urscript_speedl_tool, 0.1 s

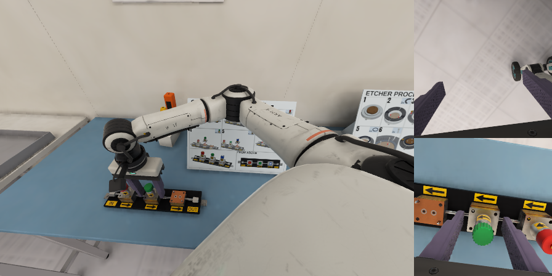R -191 457 233, 0 100 0, -100 0 7, 63. L -547 159 -220, 0 100 0, 75 0 66, 128. Base. Head -41 41. Camera 1369, 0 66 75, 100 0 0

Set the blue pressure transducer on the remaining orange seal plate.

speedl(in_tool([0.000, 0.000, -0.137, 0.00, 0.00, 0.00]), a=5) # right
rq_move(130) # right
speedl(in_tool([0.000, 0.000, 0.000, 0.00, 0.00, 0.00]), a=5) # left
rq_move(0) # left
set_base([0.000, 0.000, 0.00])
set_head([0.00, 0.00])
